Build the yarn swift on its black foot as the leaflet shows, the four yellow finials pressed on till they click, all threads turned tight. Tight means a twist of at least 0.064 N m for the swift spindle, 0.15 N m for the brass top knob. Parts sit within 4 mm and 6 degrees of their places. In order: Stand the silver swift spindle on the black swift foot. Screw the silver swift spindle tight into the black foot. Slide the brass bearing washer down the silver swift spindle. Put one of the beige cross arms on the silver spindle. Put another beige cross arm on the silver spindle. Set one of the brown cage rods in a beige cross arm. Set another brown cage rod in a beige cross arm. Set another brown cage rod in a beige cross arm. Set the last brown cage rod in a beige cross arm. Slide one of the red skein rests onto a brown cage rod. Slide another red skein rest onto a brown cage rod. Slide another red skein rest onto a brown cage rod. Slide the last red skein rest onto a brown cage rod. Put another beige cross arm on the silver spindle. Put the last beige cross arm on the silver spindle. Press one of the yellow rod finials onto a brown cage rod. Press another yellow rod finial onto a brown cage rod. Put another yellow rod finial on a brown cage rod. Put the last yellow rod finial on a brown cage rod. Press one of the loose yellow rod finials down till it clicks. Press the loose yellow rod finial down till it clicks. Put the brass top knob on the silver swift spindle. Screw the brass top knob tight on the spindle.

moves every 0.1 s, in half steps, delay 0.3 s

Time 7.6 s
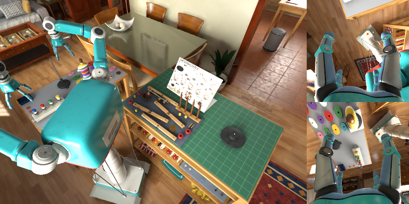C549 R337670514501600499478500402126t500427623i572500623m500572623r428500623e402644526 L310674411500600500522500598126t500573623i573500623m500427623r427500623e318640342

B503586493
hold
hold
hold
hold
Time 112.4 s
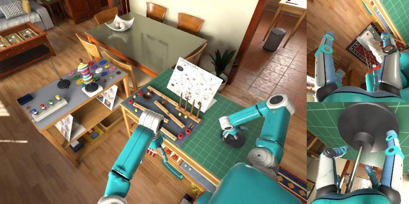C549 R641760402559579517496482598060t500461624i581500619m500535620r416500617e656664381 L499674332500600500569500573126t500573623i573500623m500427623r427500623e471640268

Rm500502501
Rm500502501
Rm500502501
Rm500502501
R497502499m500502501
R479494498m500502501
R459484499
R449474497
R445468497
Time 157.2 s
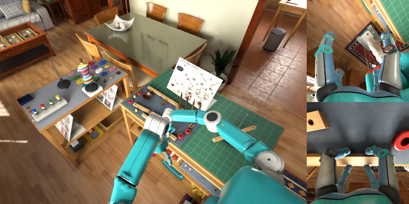C549 R523776413500600500503500400050t500468623i531500623m500532623r469500623e582695380 L504674328500600500568500573126t500573623i573500623m500427623r427500623e476640263

hold
Rt500504500i496500500m500496500r504500500
hold
Rt500504500m500496500
Rt500504500i496500500m500496500r504500500
Rt500504500i496500500m500496500
Rt500504500m500496500r504500500
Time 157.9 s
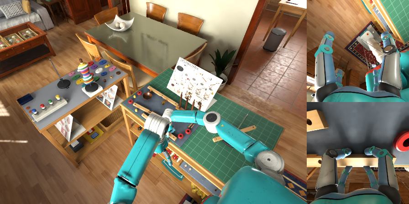C549 R523777413500600500503500400045t500471623i529500623m500529623r471500623e581695380 L504674328500600500568500573126t500573623i573500623m500427623r427500623e476640263

Rt500504500i496500500m500496500r504500500
Rt500499500i499500500m500501500r499500500
Rt500508497i489500496m500488496r511500496
Rt500516492i478500489m500476488r523500489
Rt500522489i470500483m500469482r531500483
Rt500520489
R501486497i472500484r528500484
R501462497
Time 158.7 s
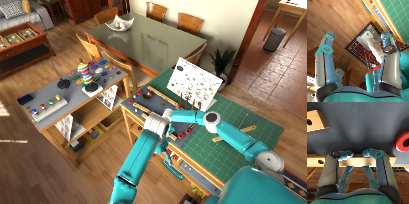C549 R523777413500600500503500400031t500478622i522500622m500523622r477500622e581695380 L504674328500600500568500573126t500573623i573500623m500427623r427500623e476640263

R513444500500492500500t500519490
R533438503501478502500
R561440505500462500500
R584442506500446500500
R598444508500436500500
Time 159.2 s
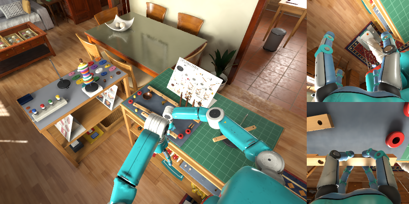C549 R525768413500600500508500400030t500479622i522500622m500522622r477500622e584690383 L504674328500600500568500573126t500573623i573500623m500427623r427500623e476640263

R605442507500434500500
R605442507500434500500
R607442506499432498500
R607442506499432498500
R605442507500432500500
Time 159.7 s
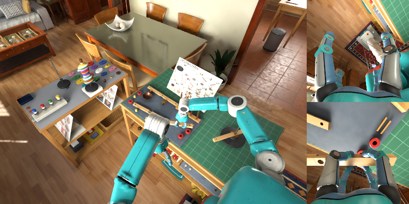C549 R549751416500600501559501419030t500479622i522500622m500522622r477500622e611676391 L504674328500600500568500573126t500573623i573500623m500427623r427500623e476640263

R605444507500434500500
R607442506499432498500
R605442507499432498500
R605444507499432498500
R606442509500432500500
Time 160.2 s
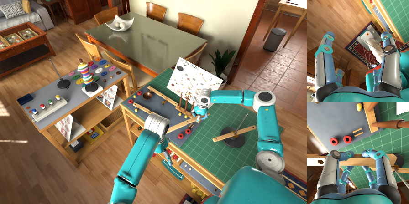C549 R581734418500600501597500477030t500479622i522500622m500522622r477500622e644662386 L504674328500600500568500573126t500573623i573500623m500427623r427500623e476640264

R605442507499432498500
R602444506499434498500
R595450505499440498500
R579458504500450500500
R556470505500462500500
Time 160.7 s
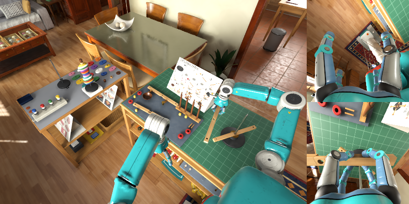C549 R609718421500600501592500539030t500479622i522500622m500522622r477500622e663653373 L504674328500600500568500573126t500573623i573500623m500427623r427500623e476640264

R535482502499476498500
R514494502
R504500500
hold
hold
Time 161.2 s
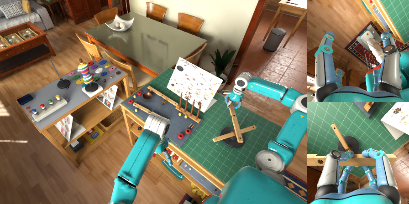C549 R623710422500600500576500565030t500479622i522500622m500522622r477500622e669650367 L504674328500600500568500573126t500573623i573500623m500427623r427500623e476640264

R501496497 L501496497
R500484500e500482500 L502484499e501486502
R500466500e497460499 L502468499e501472502
R501454497e499450498 L501456497e503462501
R503452496e499452498 L501450497e504458503
R500450500e499452498 L502452499e504456503
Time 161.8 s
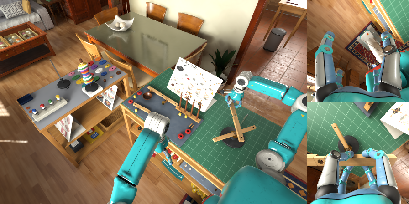C549 R623707422500600500576500565030t500479622i522500622m500522622r477500622e669649367 L504671328500600500568500573126t500573623i573500623m500427623r427500623e476638264

R500460500e497452499 L502460499e501460502
R500474500e497456499 L500474500e496468502
Re497474499
hold
L501502497
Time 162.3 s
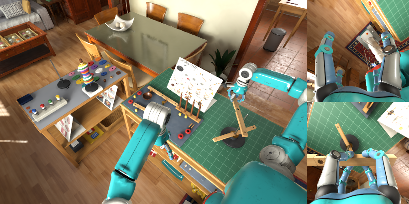C549 R623695422500600500576499565030t500479622i522500622m500522622r477500622e669635366 L504658328500600500568500573126t500573623i573500623m500427623r427500623e476628264

hold
hold
B502500500
B511500500
B524500500
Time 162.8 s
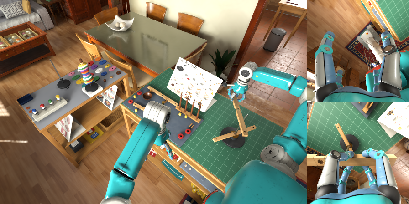C549 R623694422500600500576499565030t500479622i522500622m500522622r477500622e668632366 L504658328500600500568500573126t500573623i573500623m500427623r427500623e476626264

R495504503 B533500500
B533500500
B523500500
hold
R512496489
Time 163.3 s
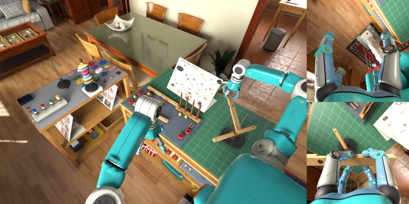C549 R614694430500600500576499565030t500479622i522500622m500522622r477500622e661632373 L495658336500600500568500573126t500573623i573500623m500427623r427500623e469626270

hold
hold
hold
hold
hold
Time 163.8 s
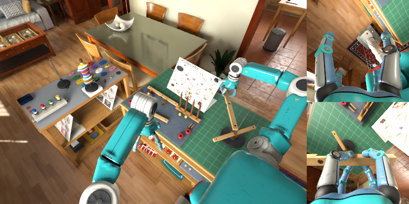C549 R612694432500600501576499565030t500479622i522500622m500522622r477500622e657632376 L493657338500600501568500573126t500573623i573500623m500427623r427500623e465626274

Rt500518490i472501484r529501483
hold
hold
R525508492500492500500
R552514482500480500500
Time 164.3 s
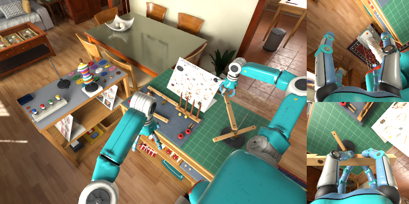C549 R612694432500600500576499565030t500479622i522500622m500522622r477500622e657632376 L493658338500600500568500573126t500573623i573500623m500427623r427500623e465626274

R574518478500472500500
R588524475498466501500
R592526473498464501500
R584526475500468500500
R561532482500476500500
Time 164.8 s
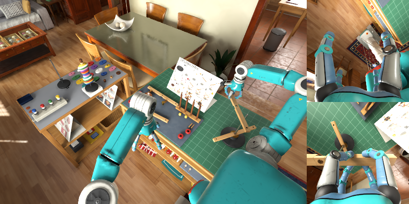C549 R624697429500600501565499576030t500479622i522500622m500522622r477500622e659626370 L493658338500600500568500573126t500573623i573500623m500427623r427500623e465626274

R535536489499486498500
R513524495
R504510498
hold
hold
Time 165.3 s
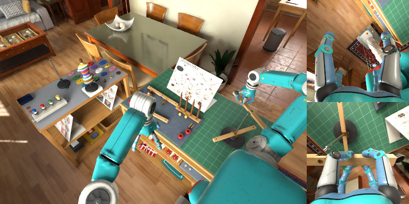C549 R640705425500600500547500588030t500479622i522500622m500522622r477500622e661620363 L493658338500600500568500573126t500573623i573500623m500427623r427500623e465626274

R502500499
hold
hold
hold
R496502497
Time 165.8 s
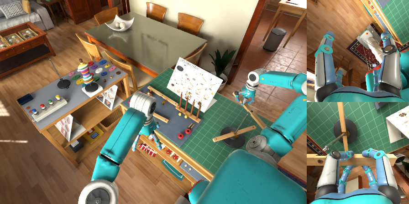C549 R640706425500600500547500588030t500479622i522500622m500522622r477500622e661621363 L493658338500600500568500573126t500573623i573500623m500427623r427500623e465626274

R489502497
R486504494499500498500
R487504493
R488502495499500498500
R488504495
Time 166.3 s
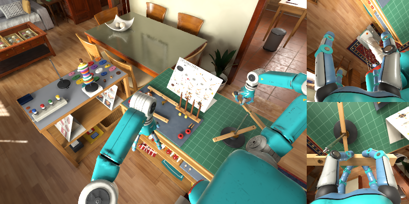C549 R638706424501600500547499588030t500479622i522500622m500522622r477500622e661621363 L493658338500600500568500573126t500573623i573500623m500427623r427500623e465626274

R493510495
R499514498
R502518499
R502520499
R499518498
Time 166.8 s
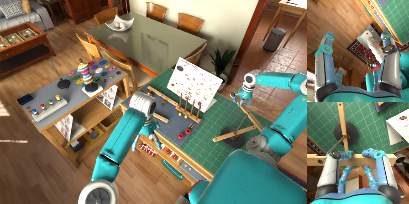C549 R636707423502600500547499588030t500479622i522500622m500522622r477500622e661621364 L493658338500600500568500573126t500573623i573500623m500427623r427500623e465626274

R499516498
R502518499
R502522499
R502530499
R501542497t500518491i472501484r528501483
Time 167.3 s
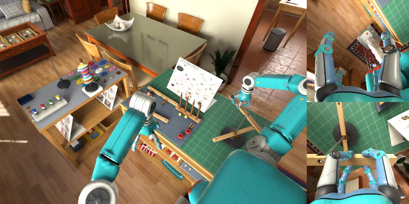C549 R636712423502600500547499588030t500479622i522500622m500522622r477500622e661623366 L493658338500600500568500573126t500573623i573500623m500427623r427500623e465626274

R501554497i472501484r528501483
R501564497i472501484r529501483
R500578500i472501484r528501483
R500588500i472501484r528501483
R499592498i472501484r528501483
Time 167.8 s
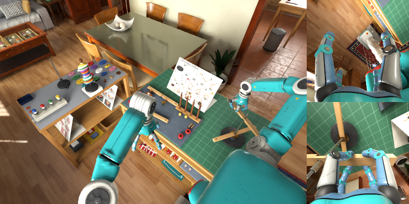C549 R636723423502600500547499588030t500479622i522500622m500522622r477500622e660626370 L493658338500600500568500573126t500573623i573500623m500427623r427500623e465626274

R499590498i472501484r528501483
R501584497i472501484r529501483
R502574499i472501484r529501483
R501560497i472501484r529501483
R499546498i472501484r528501483
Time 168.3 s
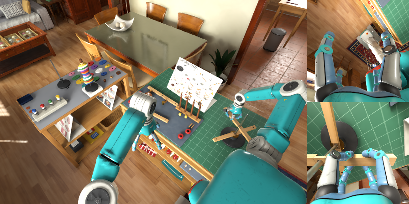C549 R636748423502600500547499588030t500479622i522500622m500522622r477500622e658642380 L493658338500600500568500573126t500573623i573500623m500427623r427500623e465626274

R499532498i472501484r528501483
R501524497i472501484r529501483
Ri472501484r529501483
Ri472501484r529501483
R499502498i472501484r528501483
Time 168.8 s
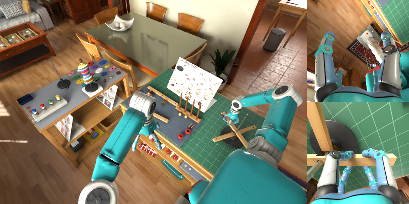C549 R636760423502600500547499588030t500479622i522500622m500522622r477500622e657651383 L493658338500600500568500573126t500573623i573500623m500427623r427500623e465626274

Ri472501484r528501483
Ri472501484r529501483
Ri472501484r529501483
Ri472501484r529501483
Ri472501484r529501483
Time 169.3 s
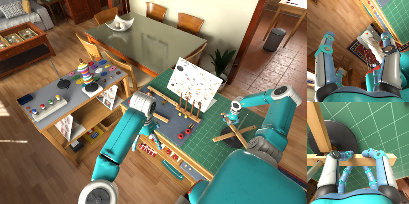C549 R636760423502600500547499588030t500479622i522500622m500522622r477500622e657651384 L493658338500600500568500573126t500573623i573500623m500427623r427500623e465626274

R502502499i472502484r529501483
R503504501503502501500i472502484r529502483
R504508503504502500500i472502484r529502483
R502508504504502500500i472502484r529502483
R500508504i472502484r529502483
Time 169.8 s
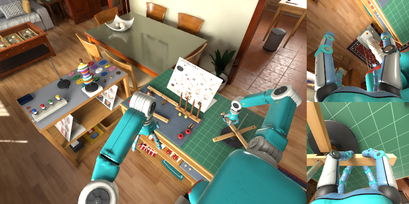C549 R636760423502600500547499588030t500479622i522500622m500522622r477500622e657651384 L493658338500600500568500573126t500573623i573500623m500427623r427500623e465626274

R499506503503502501500i472502484r529502483
R498504501i472502484r529502483
R499502498502502499500i472502484r529502483
R500502496i472502484r529502483
R502502495500500500500i472502484r529502483
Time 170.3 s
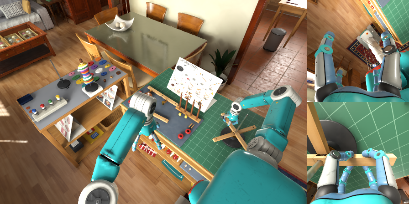C549 R636762424502600503548497588030t500479622i522500622m500522622r477500622e657652384 L493658338500600500568500573126t500573623i573500623m500427623r427500623e465626274

R504504494i472502484r529502483
R505506497500498500500i472502484r529502483
R506510499i472502483r529502483
R505510502500498500500t500518491i472502484r528502483
R503508505i472502483r528502483
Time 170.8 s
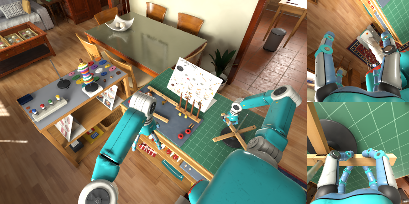C549 R636762423502600503548496588030t500479622i522500622m500522622r477500622e657652384 L493658338500600500568500573126t500573623i573500623m500427623r427500623e465626274

R500506504500500500500i472502483r528502483
R497506504500502500500i472502484r528502484
R496504502i472502484r528502484
R496502500501502502500i472502483r528502483
R496502497i472502483r528502483
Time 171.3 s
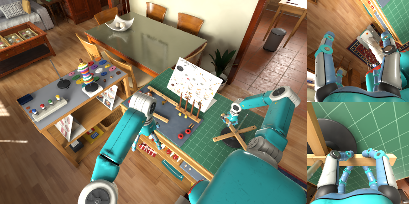C549 R636764424502600502548497588031t500479622i522500622m500522622r477500622e656654384 L493658338500600500568500573126t500573623i573500623m500427623r427500623e465626274

R499502494i472502484r528502483
R501502493500500500500i472502483r528502483
R504502494500498500500i472502483r528502483
R505502497i472502483r528502483
R506504499499498498500i472502483r528502483
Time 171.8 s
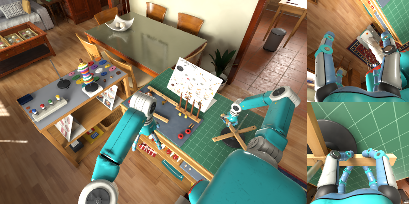C549 R636764423502600503548497587030t500479622i522500622m500522622r477500622e656654384 L493658338500600500568500573126t500573623i573500623m500427623r427500623e465626274

R504504503i472502483r528502483
R502502504i472502484r528502484
R501502502500500500500i472502484r528502484
R500504500500502500500i472502484r528502484
Ri472502483r528502483
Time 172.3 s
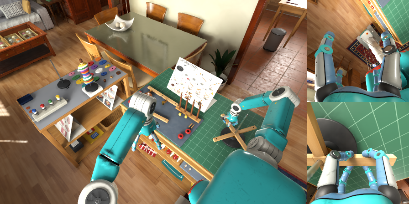C549 R636765424502600502547497588031t500478622i522500622m500522622r477500622e656654384 L493658338500600500568500573126t500573623i573500623m500427623r427500623e465626274

R499502498i472502483r528502483
Ri472502483r528502483
Ri472502483r528502483
Ri472502483r528502483
Ri472502483r528502483
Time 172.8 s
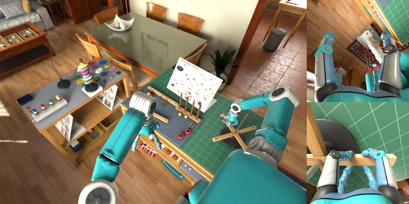C549 R636765424502600502548497588031t500479622i522500622m500522622r477500622e656655384 L493658338500600500568500573126t500573623i573500623m500427623r427500623e465626274

Ri472502483r528502483
Ri472502483r528502483
Ri472502483r528502483
R502504499i472502483r528502483
R502506499i472502483r528502483
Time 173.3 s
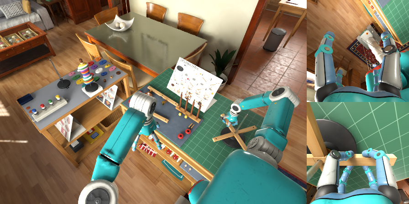C549 R636765424502600503548497588031t500479622i522500622m500522622r477500622e656654384 L493658338500600500568500573126t500573623i573500623m500427623r427500623e465626274

R500506500497500499500i472502483r528502483
R500506500i472502483r528502483
Ri472502483r528502483
Ri472502483r528502483
Ri472502483r528502483
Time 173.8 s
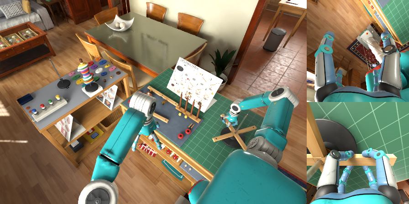C549 R636766424503600501548498588031t500479622i522500622m500522622r477500622e656656385 L493658338500600500568500573126t500573623i573500623m500427623r427500623e465626274

Ri472502483r528502483
Ri472502483r528502483
Ri472502483r528502483
R500504500i472502483r528502483
Ri472502483r528502483
Ri472502483r528502483
Ri472502483m500471482r528502483
Ri472502483r528502483
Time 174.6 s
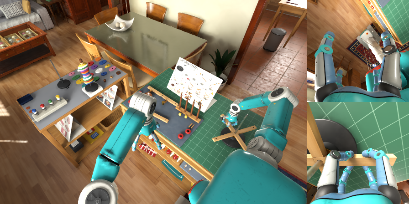C549 R636766424503600501548498588030t500479622i522500622m500522622r477500622e656656385 L493658338500600500568500573126t500573623i573500623m500427623r427500623e465626274

Ri472502483r528502483
Rt500509496i485501493m500484493r515501493
Rt500499500i499500500m500499500r501500500
Rt500499500i501500500m500501500r499500500
Rt500498500i502500500m500502500r498500500
Rt500497500i503500500m500503500r497500500
Rt500494500i506500500m500506500r495500500
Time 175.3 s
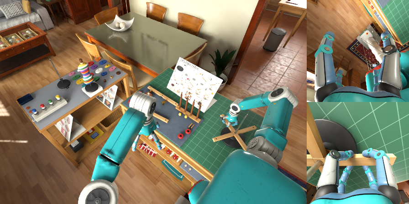C549 R636766424503600501548498588033t500477622i523500622m500524623r476500622e656656385 L493658338500600500568500573126t500573623i573500623m500427623r427500623e465626274

Rt500493501i507500501m500507500r493500501
Rm500505500r496500501
Rm500502500
Ri501500500
R502488499
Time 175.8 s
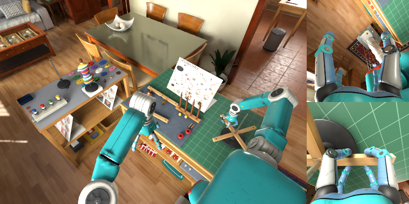C549 R636766424502600501548498588047t500470623i530500623m500530623r469500623e656656385 L493658338500600500568500573126t500573623i573500623m500427623r427500623e465626274

R502464499
R496444500500502500500
R486434503500508500500
R463432512501520502500
R438434523499536503500
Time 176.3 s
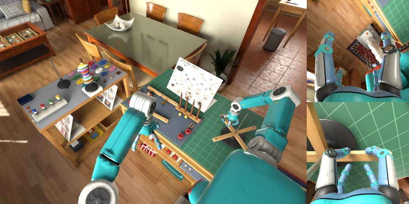C549 R636761424503600501548498588050t500468623i532500623m500532623r468500623e657653384 L493658338500600500568500573126t500573623i573500623m500427623r427500623e465626274

R420438528498548501500
R412436530498552501500
R412434530499552503500
R413434531501552502500
R412436530501552502500e466512526
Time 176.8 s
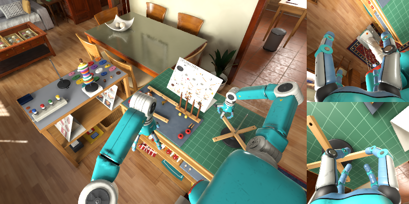C549 R621743429502600500572498569050t500468623i532500623m500532623r469500623e656646383 L493658338500600500568500573126t500573623i573500623m500427623r427500623e465626274

R408436531501552502500e457514531
R410444531499550503500e450520535
R414462529499548503500
R430488522501538502500
R457520513500522500500
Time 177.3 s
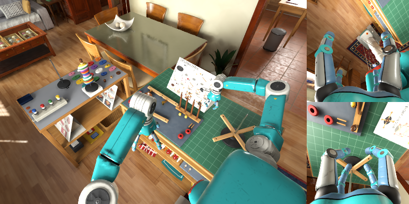C549 R596724437501600500596499527050t500468623i532500623m500532623r469500623e648649389 L493658338500600500568500573126t500573623i573500623m500427623r427500623e465626274

R481530507500510500500
hold
hold
R501500497
hold
